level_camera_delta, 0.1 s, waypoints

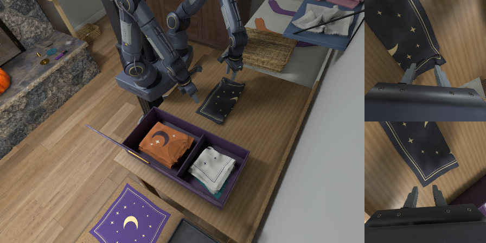R -22 840 725, 32 94 -8, 44 -22 -87, 35. L 177 843 883, -9 100 4, -38 -7 92, 45. Base. Camera 936, -9 82 57, 99 10 0

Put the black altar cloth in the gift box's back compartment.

R498494502509516504510 L500500480498517499499
